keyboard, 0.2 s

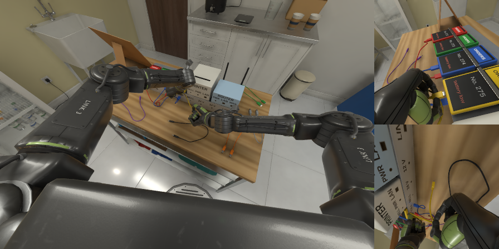R 23 471 410, -61 0 79, -1 100 0, 0, tips 18 38 108, 19 51 109, 7 45 63, -10 43 55, -22 42 51. L -61 528 563, 18 93 32, 95 -9 -29, 1, tips 15 -35 106, 19 -56 108, 6 -45 63, -10 -42 56, -22 -41 51. Base. Head 7 57. Camera 603, 0 84 55, 100 0 0

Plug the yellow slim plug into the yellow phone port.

L> d2 x1
